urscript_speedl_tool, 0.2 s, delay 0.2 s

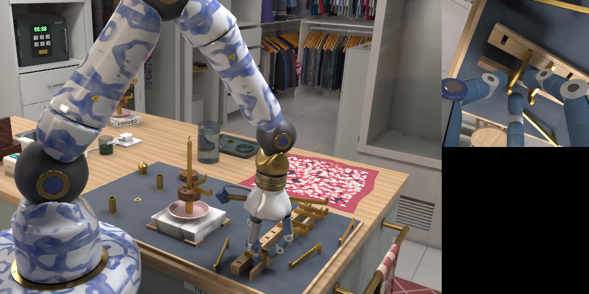R 100 516 827, -4 100 3, 56 0 83, 19, tips 0 -18 146, 15 9 146, -15 9 146. Base. Camera 572, 1 34 94, 100 -3 0

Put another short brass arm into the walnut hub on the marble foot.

speedl(in_tool([0.000, 0.000, 0.000, 0.00, 0.00, 0.00]), a=5)
rq_move(223)
set_thumb([0.000, 0.012, 0.001])
set_index([-0.006, -0.008, -0.001])
set_middle([0.000, 0.000, 0.000])
set_base([0.000, 0.000, 0.00])
